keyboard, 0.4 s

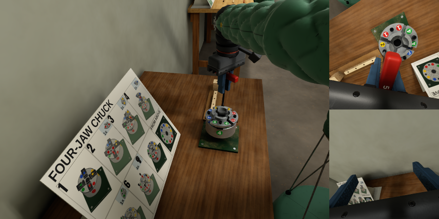R 175 108 996, -94 29 -15, -3 37 93, 110. L 161 415 630, 0 100 0, -83 0 -56, 15. Camera 1416, -5 61 79, 100 8 0

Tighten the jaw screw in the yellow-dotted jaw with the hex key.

L> f1 s1 q51 x14
